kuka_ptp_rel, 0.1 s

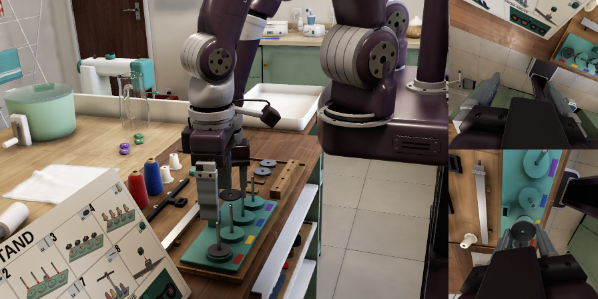R joints -46 45 31 82 0 23 116, 342 108 127, -1 -1 -100, -94 -35 1, 50. L joints 51 7 29 119 1 26 -41, 244 412 283, 0 -1 -100, 18 -98 1, 94. Torso joints 908. Base. Camera -40 1059 650, 35 -86 -38, -93 -36 -4

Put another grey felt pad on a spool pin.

R: PTP_REL {A1 -0.38, A2 0.31, A3 -0.18, A4 -0.38, A5 -0.02, A6 0.25, A7 0.40}
R: GRIP(40.0)
L: PTP_REL {A1 0.03, A2 0.02, A3 0.00, A4 -0.02, A5 0.01, A6 0.00, A7 -0.05}
